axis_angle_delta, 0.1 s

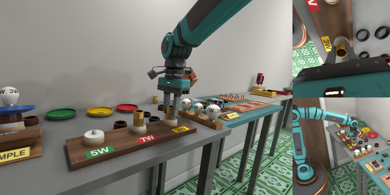R 620 -102 822, 0 -1 -100, 99 13 0, 32. Camera 226 237 978, 84 -50 -21, -50 -87 5

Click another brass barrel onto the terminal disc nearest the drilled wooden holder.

position: -0.1 0.0 0.1; rotation: 0.50 0.85 0.16 0.1; gripper: 4.9
